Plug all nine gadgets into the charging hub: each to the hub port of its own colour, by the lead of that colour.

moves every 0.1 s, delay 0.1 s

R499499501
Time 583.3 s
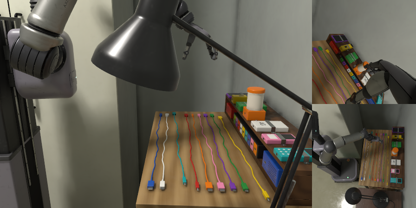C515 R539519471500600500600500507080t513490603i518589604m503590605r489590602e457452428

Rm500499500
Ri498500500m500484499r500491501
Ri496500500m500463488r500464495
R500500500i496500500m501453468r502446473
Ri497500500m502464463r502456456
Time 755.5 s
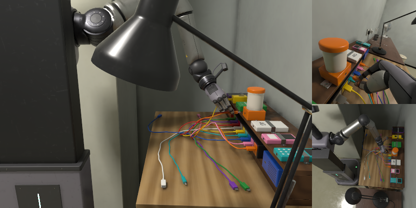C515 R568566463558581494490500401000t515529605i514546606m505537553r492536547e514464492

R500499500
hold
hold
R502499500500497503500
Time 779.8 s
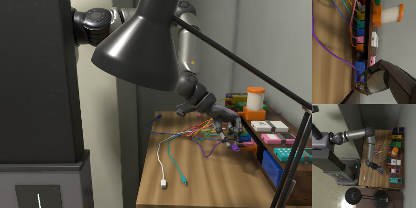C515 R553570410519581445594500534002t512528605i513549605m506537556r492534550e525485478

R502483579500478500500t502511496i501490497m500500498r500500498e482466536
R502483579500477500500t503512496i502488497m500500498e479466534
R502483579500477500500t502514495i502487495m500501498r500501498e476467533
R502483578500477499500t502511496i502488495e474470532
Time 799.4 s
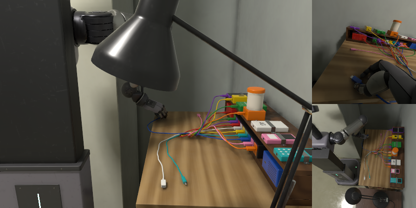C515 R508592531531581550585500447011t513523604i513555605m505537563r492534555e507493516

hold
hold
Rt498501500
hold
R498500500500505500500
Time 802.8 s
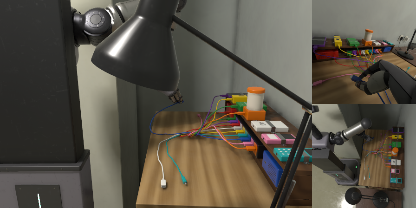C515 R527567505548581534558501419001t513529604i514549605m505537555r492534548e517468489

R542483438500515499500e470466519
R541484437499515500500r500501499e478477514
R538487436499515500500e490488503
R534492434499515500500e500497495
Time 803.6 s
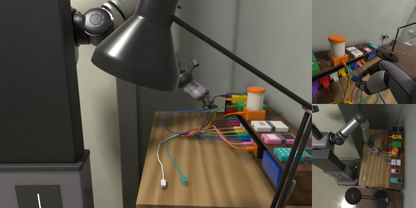C515 R551562463556581518529501404002t513529604i515549605m505538553r492536547e509456493

R511516427499515499500t503513495i501486494
R508519428500515500500t502508498i501491497e524533476
R507519428500515500500t501507498i500493497e522537479
R507519428500515500500t500508497i501492497
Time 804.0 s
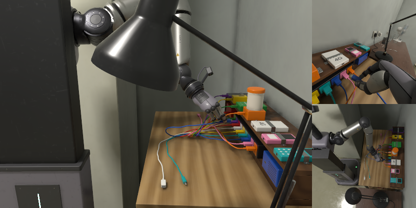C515 R555567439559581508513500401002t515529604i513549605m505538553r492536547e517464486

R508519429499515500500t500511496i501490496
R509519433499514500500t500512496i502488496
R513521448499511500500t500513495i502486495
R516522464500507500500t501515495i503485494
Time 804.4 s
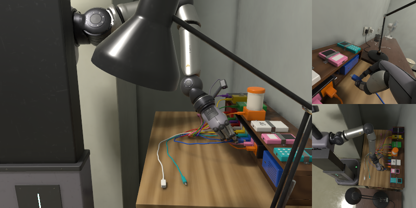C515 R558573416559581498497501400002t515529604i513550605m505538553r492536547e523476478

R520522481500504500500
R520521491t500512496i502487495
R515515497t499507498i500492497
R508508500t499505498i500494498
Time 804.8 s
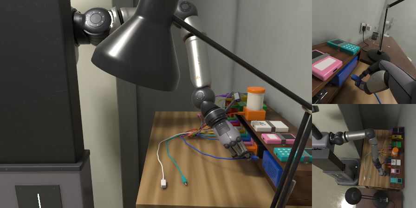C515 R564580407558581495490500400002t515529604i514549605m505538553r492536547e525486473

hold
Rm500500501
hold
hold
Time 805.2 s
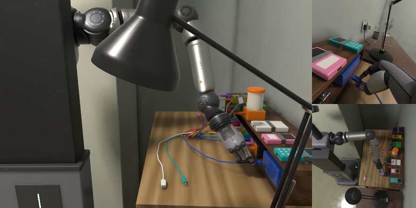C515 R566583406559581494490500400003t514528604i513550605m505538553r492536547e526488472

hold
hold
R499499501
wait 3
R501497502495498502500
R502497503491497503500
R504497503491497503500
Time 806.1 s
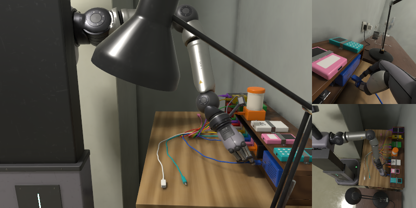C515 R566583407558581494490500400003t514528604i513550605m505538553r492536547e526488472

R505498502
R505499501
R505500500
hold
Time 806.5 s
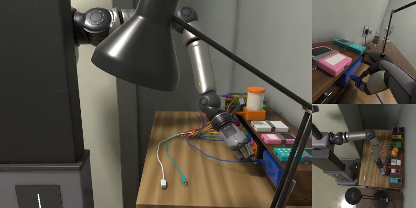C515 R568582407556582489493492401003t514528604i513550605m505538553r492536547e526489473

Rt500507498i501492498
Rt501509498i502491497
Rt502510497i502489496
Rt502512496i502487495m500500499
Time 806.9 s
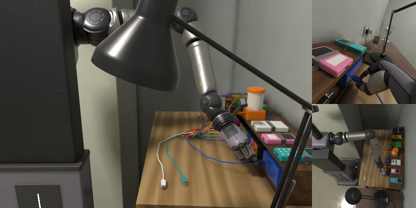C515 R568582407556582489493492401002t512529603i513550605m505538553r492536547e526489473

Rt502513496i502485495
R501499501502501500500t504521491i504478490
R502499501505504500500t504524489i505475487
R502499501503502500500t504525489i505474487
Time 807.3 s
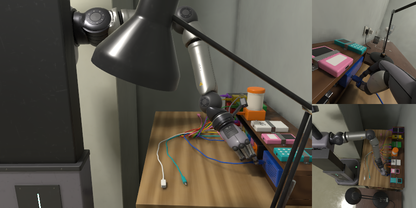C515 R568583407556582489493492401001t512530604i513550605m505538552r492536547e526489473

R503499502494495500500t505525489
R503499503491493500500
R503499503496496500500
R503499502501501499500
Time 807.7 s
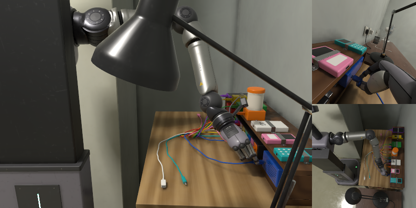C515 R568582407556582488494490401001t512531604i513550605m505538552r492536547e526489473

R503499502503502499500
hold
hold
hold
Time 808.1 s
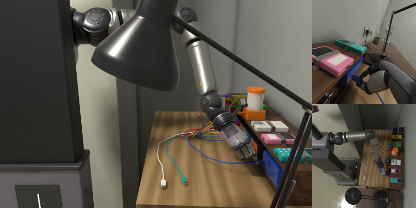C515 R568582407556582489493491401001t512531604i513550605m505538552r492536547e526489473

Rt506522490i505475488
Rt505518492i504478490
Rt505516494i504481492
Rt504514495i503483493
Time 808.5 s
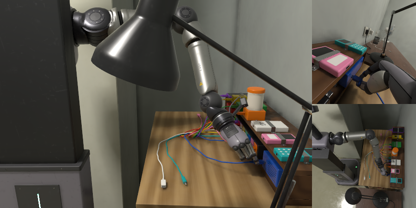C515 R568582407556582489493491401001t512530604i513550605m506538552r492536547e526489473

Rt504513495i503484494
Ri503485494
Rt504512496
Ri502486495
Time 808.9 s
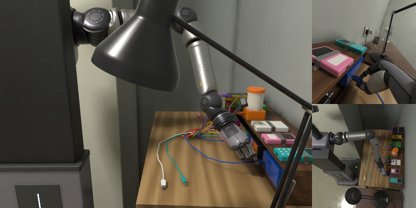C515 R569582407556582489493491401001t512530604i513550605m506538552r492536547e526489473

R500500502t504511496
R496500502
R494500502
R493499501i502487495
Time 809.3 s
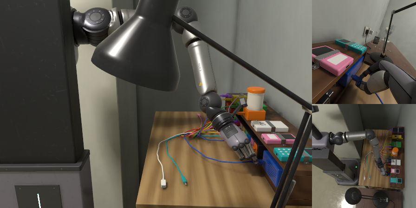C515 R568583407556582489493491401002t514530604i513550605m506538552r492536547e526489473

R493499501t502509497i502489496
Rt500505499i501493498
Rt499504499i500495499m500500501r500500501
Ri501495499m500499502
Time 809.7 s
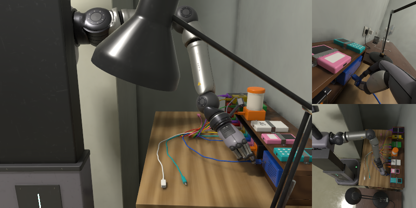C515 R567583407556582489493491401003t516528604i513550605m506538552r492536547e526489474

Rr500499502
Ri501494498
hold
Rt500506499i501493498m500500501
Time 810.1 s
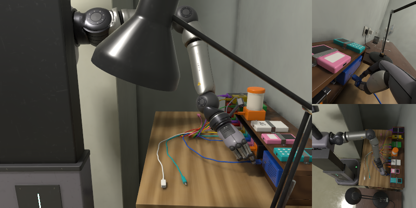C515 R566583408556582489493491401002t515528604i513550606m506537554r492535549e526489474

R500498499498497502500t500507498
R501497498496494505500t500508498i501492498r500501499
R502497497496493505500m500501499
R503498498t499507498
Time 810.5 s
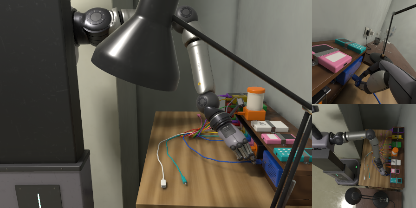C515 R567582407554583489497489401002t515529604i513550606m506537555r492536548e526489474

R505499499
R505500500
R504500501
Rt501508498i502490497
